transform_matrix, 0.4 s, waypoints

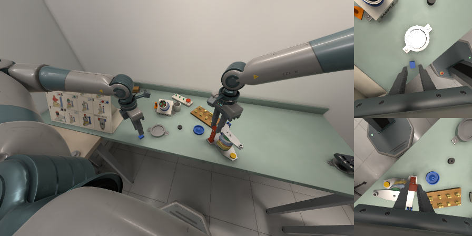R 517 18 124, 0 0 -100, 63 77 0, 26. L 379 377 68, 0 0 -100, -40 -92 0, 36. Base. Head 25 47. Camera 123 35 563, 62 29 -73, 43 -90 0
right matrix: -0.774 0.633 0.000 0.517 0.633 0.774 -0.003 0.018 -0.001 -0.002 -1.000 0.124; gripper: 0.026
left matrix: 0.918 -0.398 0.002 0.379 -0.398 -0.918 -0.001 0.377 0.002 0.000 -1.000 0.068; gripper: 0.036
base: 0.000 0.000 0.000
head: 0.442 0.817

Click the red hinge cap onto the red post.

right matrix: -0.775 0.632 -0.004 0.516 0.632 0.775 -0.002 0.018 0.002 -0.004 -1.000 0.121; gripper: 0.016
left matrix: 0.921 -0.389 0.001 0.381 -0.389 -0.921 -0.002 0.378 0.001 0.002 -1.000 0.019
